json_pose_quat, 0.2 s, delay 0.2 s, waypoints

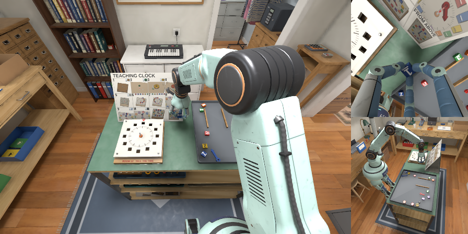R 542 186 137, 7 2 -100, 28 -96 0, 23, tips 0 -21 146, 13 8 145, -20 12 146. Base. Head 0 50. Camera 47 210 702, 64 0 -77, 0 -100 0
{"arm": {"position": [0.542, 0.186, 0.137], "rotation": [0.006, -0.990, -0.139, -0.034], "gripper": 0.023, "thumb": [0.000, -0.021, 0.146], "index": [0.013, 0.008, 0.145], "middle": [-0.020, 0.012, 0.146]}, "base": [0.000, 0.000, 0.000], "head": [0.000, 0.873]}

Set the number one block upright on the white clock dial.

{"arm": {"position": [0.532, 0.246, 0.137], "rotation": [0.013, -0.917, -0.399, -0.008], "gripper": 0.008, "thumb": [0.000, -0.012, 0.143], "index": [0.007, 0.003, 0.142], "middle": [-0.008, 0.003, 0.141]}, "head": [0.017, 0.876]}
